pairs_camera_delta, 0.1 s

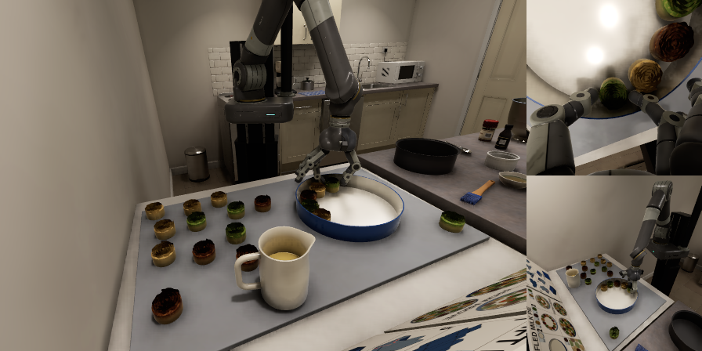R 230 10 823, -1 92 39, -99 -6 12, 47, tips 0 -37 176, 30 113 165, 0 33 178, -30 113 166. Base. Camera 435, -4 -90 -43

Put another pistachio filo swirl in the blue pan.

position x=+0 y=-3 z=-2 grip=+5 thumb thumb_x=+0 thumb_y=-3 thumb_z=+0 index index_x=+0 index_y=+0 index_z=+0 middle middle_x=+0 middle_y=+3 middle_z=+0 ring ring_x=+0 ring_y=+0 ring_z=+0 | base forward=+0 left=+0 turn_left=+0.0
